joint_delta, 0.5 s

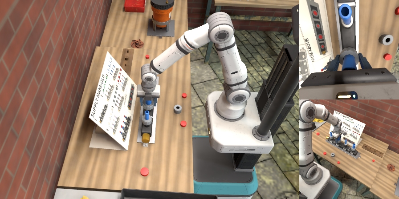R joints -3 17 120 0 42 94, 492 19 98, 0 0 -100, -100 1 0, 58. Torso joints 429. Base. Camera 476 941 1276, 1 -63 -78, -100 -2 1

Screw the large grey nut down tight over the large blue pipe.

R501500500500500569496 B500500500
